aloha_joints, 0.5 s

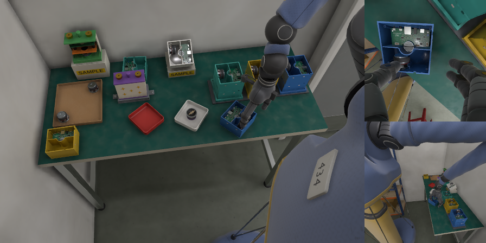R joints 54 100 -116 134 -30 -30 -142, 202 -522 58, 4 6 -100, -43 -90 -7, 101, tips 0 -64 177, 15 60 178, -15 59 178. Torso joints 892. Base. Camera 286 126 980, 15 -50 -85, -96 -27 -1
[0.935, 1.746, -2.018, 2.334, -0.528, -0.516, -2.477, 0.67, 0.000, -0.064, 0.177, 0.015, 0.060, 0.178, -0.015, 0.059, 0.178, 0.892, 0.000, 0.000, 0.000]

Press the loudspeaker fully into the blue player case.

[0.971, 1.675, -1.891, 2.392, -0.807, -0.581, -2.234, 0.61, 0.000, -0.059, 0.178, 0.015, 0.060, 0.178, -0.015, 0.059, 0.178, 0.892, 0.000, 0.000, 0.000]
